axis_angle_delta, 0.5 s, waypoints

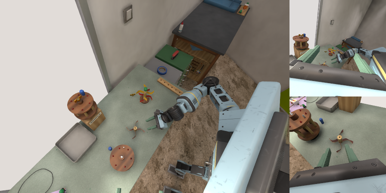R 454 -216 914, 65 36 -66, 50 -87 2, 45. L 399 118 1297, 28 -95 -11, -95 -29 10, 110. Base. Camera 424 75 1757, 13 -50 -86, -94 -34 5

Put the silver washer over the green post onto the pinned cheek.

right position: -10.2 -13.4 -5.4; rotation: 0.06 -0.14 -0.99 7.6
base: 0.0 0.0 0.0
